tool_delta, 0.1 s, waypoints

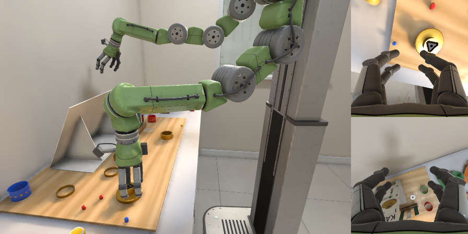R -405 103 1136, -48 84 24, 45 0 89, 87, tips 18 -52 147, 18 52 147, -18 52 147, -18 -52 147. L -129 373 445, 0 100 0, -13 0 99, 43, tips 18 29 147, 18 -29 147, -18 -29 147, -18 29 147. Base. Camera 1260, -1 34 94, 100 2 0

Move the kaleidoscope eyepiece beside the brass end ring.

R498501497499500499499i500500499m500500499r500500499 L498499499500500500501t500500500i500500500m500500500r500500500 B507487460
